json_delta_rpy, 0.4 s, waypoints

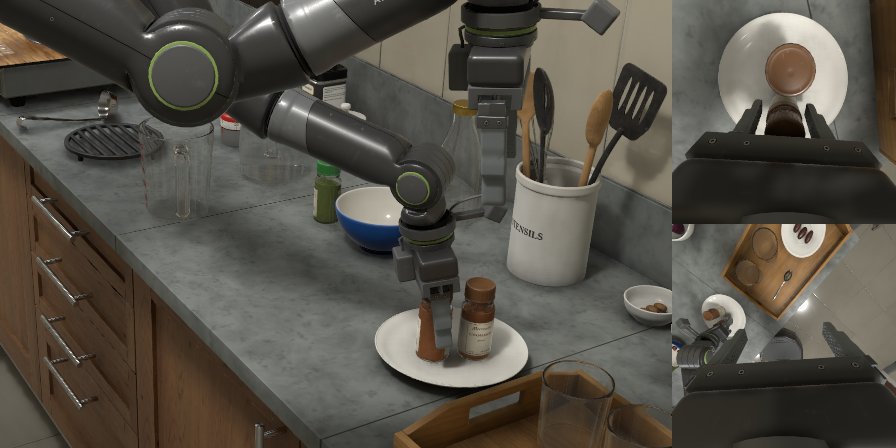R 684 -102 384, 10 0 -99, 0 -100 0, 110. L 616 175 52, 16 6 -99, 35 -94 0, 61. Camera 728 -1079 764, -18 89 -42, 98 22 5

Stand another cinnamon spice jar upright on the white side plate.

{"right": {"position": {"x": 0.5, "y": 0.3, "z": -0.1}, "rotation": {"roll": -0.1, "pitch": 0.8, "yaw": 0.0}}, "left": {"position": {"x": -0.5, "y": 0.0, "z": 0.5}, "rotation": {"roll": -0.2, "pitch": 0.0, "yaw": 0.8}, "grip": 1.00}}
